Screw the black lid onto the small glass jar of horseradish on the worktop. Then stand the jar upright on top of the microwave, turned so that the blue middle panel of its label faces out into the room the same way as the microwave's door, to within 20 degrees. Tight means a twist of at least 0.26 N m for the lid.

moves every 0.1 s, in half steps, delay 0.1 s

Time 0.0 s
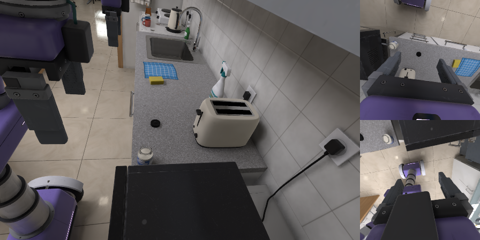C542 R469551299500600500516500401094e398508279 L458561402500600500484500599094e384510407

hold
R507504504501498496500 L504506501500498500500
R518512510502496492500 L511514504500494500500
R533524516506492487500 L523526507500488500500
R548538527510488482500 L533540508500482500500
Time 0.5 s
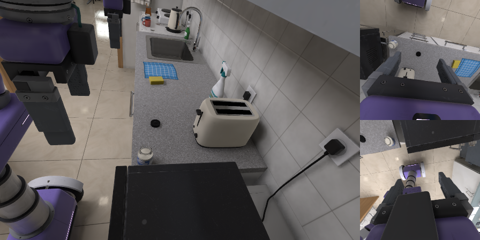C542 R472553301505600502519501402094e399508279 L461564403500600500480500598094e386511407

R556546536511486476500 L539550510500478500500
R559548539512486474500 L539554510500478500497
R556548542512484474500 L536554511501478498500
R554552548512484474500 L536554511501476498500
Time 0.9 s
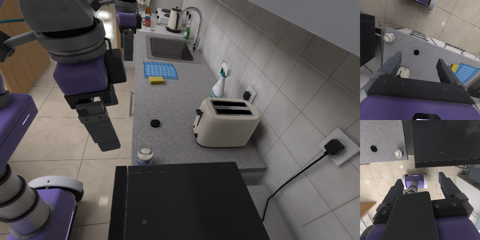C542 R483562307519598510528505404094e400509279 L468574405500600500466500594091e392514407

R552554549512486474500 L535554509500476500500
R551556553512486474500 L535556509500478500497
R546558554514486475500 L533558508500478500500
R541558557514488475500 L531558509500476500500
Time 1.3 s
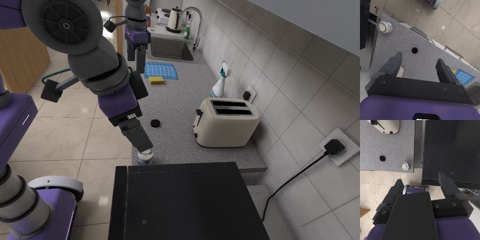C542 R494574318535591521540506408094e403511279 L475586407500600500450500587088e400519407

R537562555514488475500 L531558507501476498500
R532564558514490475500 L529560507501478498496
R527568556513492477500 L529560507500478500500
R520570556513492479500 L527560508500478500500
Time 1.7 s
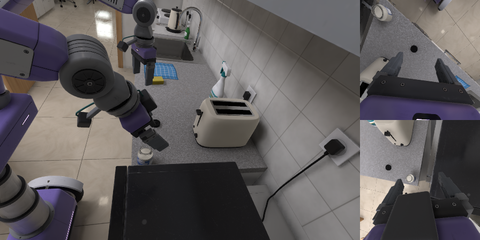C542 R502587330548581533548507413094e409514280 L482599408500600500436500577084e407525406

R515572555513494479500 L527560508501476498500
R508574550513496479500 L525562508501476498496
R498576547513498479500 L524562505500478500500
R493580544512500481500 L523562507500478500500
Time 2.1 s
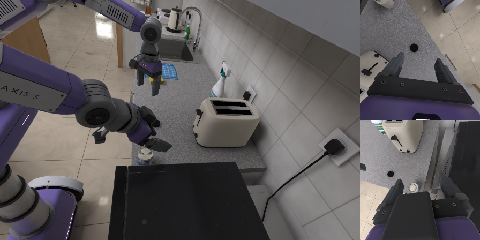C542 R505603341558570542552507415094e417519284 L487612410500600500424500565080e414533405

R483582541512502483500 L524562505500478500500
R477584533509504484500 L522562505500476500497
R469582526505506485500 L521562506501476498500
R461580517504508487500 L521562506501478498500
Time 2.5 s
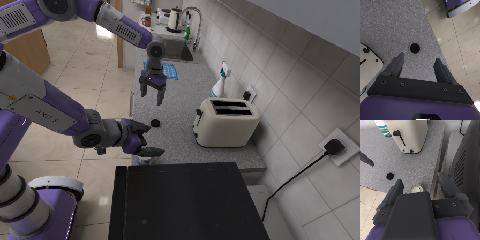C542 R501621349567559546552507415094e425524295 L492625411499600500414499550077e421542404

R455578511502510488500 L519562506501478498500
R450578506499510489500 L518564503500478500500
R449568501499510489500 L518558503500480500500
R450556499499508491500 L515552505500482500500
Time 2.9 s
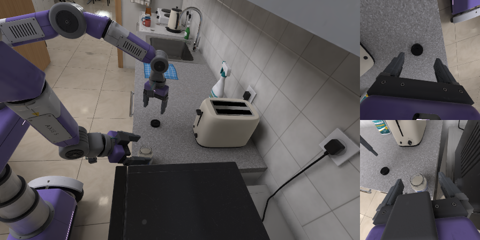C542 R491637351575553541546503411094e432534308 L496639412499600500407499536077e426553403

R459542496497506495500 L511538504501486498500
R471528498497504497500 L506528502501490498500
R484514499 L504514501
R492506500 L502506501500498500500
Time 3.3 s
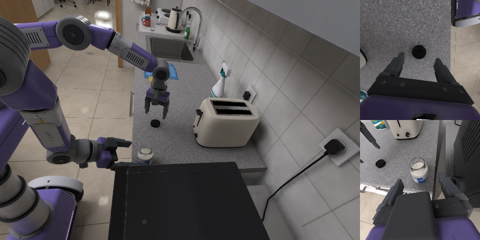C542 R483645351578550537543500410094e435542315 L498646413500600500404500527077e429561403

R500502500500502500500
hold
hold
R502500501 L500502500500500500496
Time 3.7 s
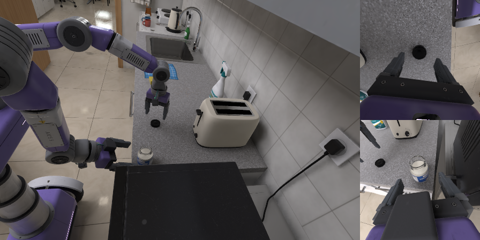C542 R483646351579550536542500409094e435542316 L498646413500600500403500526077e429562403

R511508505 L500514500
R524520511500500500492 L501528502500500500492
R535530517 L505544504
R542530521500500500483 L505552504500500500489
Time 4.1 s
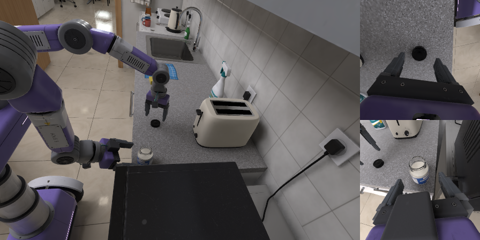C542 R487649353579550536542500409094e437546318 L499652413500600500403500526069e430566403

R540528521 L503550503
R535522517500500500486 L501540502
R526516512 L500530500
R517512507 L500520500
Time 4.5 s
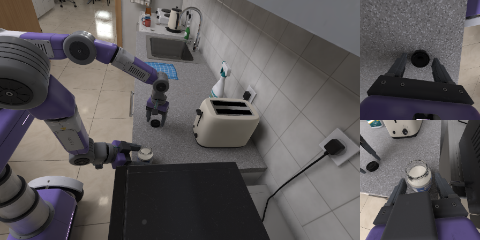C542 R495654357579550536542500409076e439552319 L499661414500600500403500526065e431574402

R508506502 L500510500
R502502501 L500504500
hold
R500500500500500500464 L500500500500500500465
hold
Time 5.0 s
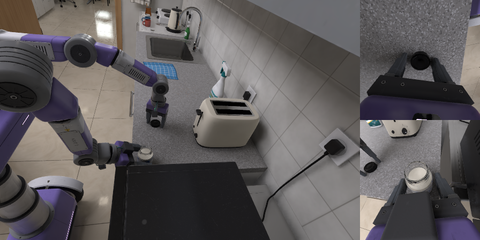C542 R496655357579550536542500409076e439553320 L499662414500600500403500526065e431575402

hold
hold
hold
hold
hold
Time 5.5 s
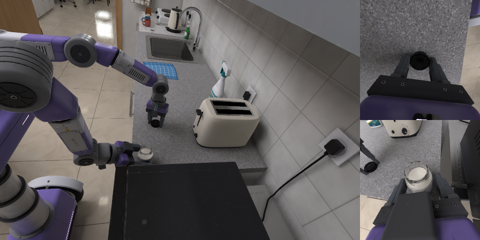C542 R496655357579550536542500409076e439553320 L499662414500600500403500526050e431575402

hold
hold
hold
hold
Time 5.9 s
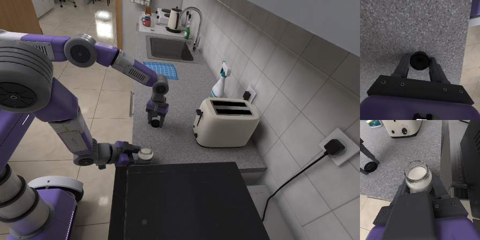C542 R496655357579550536542500409057e439553320 L499662414500600500403500526050e431575402

hold
L500484500500496500500
L499466496500492500500
L498444485500488500500
L497430474500484500500
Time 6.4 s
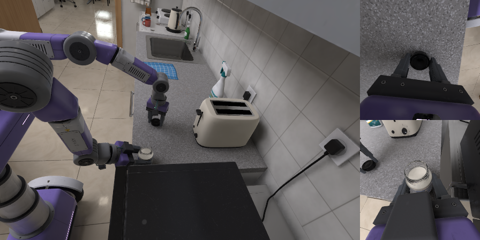C542 R496655357579550536542500409058e439553320 L499658413500600500403500522050e430569402

L496426457500482500500
L495432442499480502500
L494444431499480502500
L494454425500482500500
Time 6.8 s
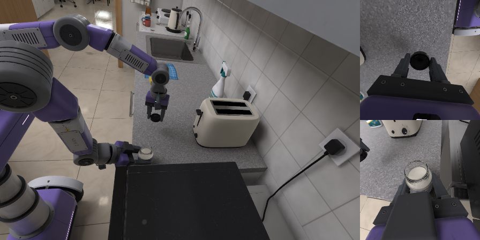C542 R496655357579550536542500409058e439553320 L498644405500600500401500511050e429558398

L494464419500482500500
L492470416500480500500
L491478414500480500500
L494484412500480500500
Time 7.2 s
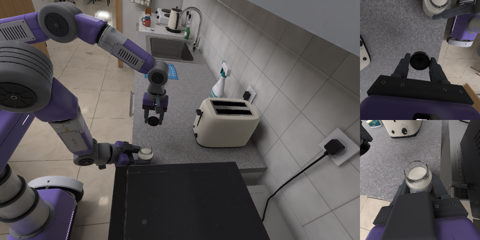C542 R496655357579550536542500409058e439553320 L496635386500600500400500494050e427548386

L492492410500482500500
L492498412500482500500e498498458
L492506416498482499500
L493512427498484499500
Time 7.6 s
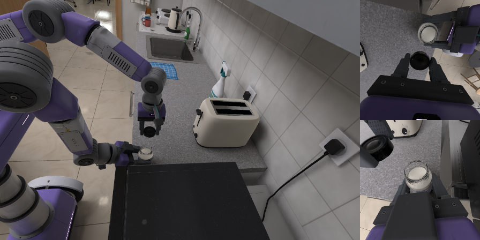C542 R496655357579550536542500409058e439553320 L495634369500600500402500482050e426547378

L496516444500488500500
L498518466500490500500
L498518485
L499516496
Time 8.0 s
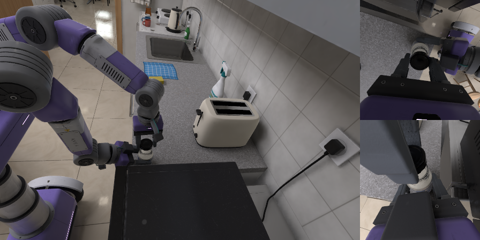C542 R496655357579550536542500409058e439553320 L494637356500600500404500472050e426550371

hold
L500504500
hold
hold
L502502501
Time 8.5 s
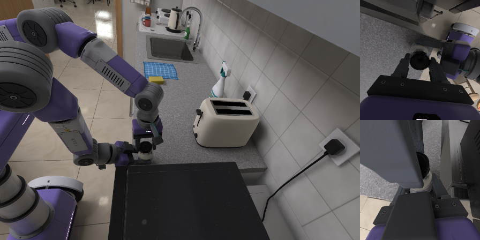C542 R496655357579550536542500409058e439553320 L494639356500600500404500472050e427551371

L506504500
L504508499
L502506499
L500506500
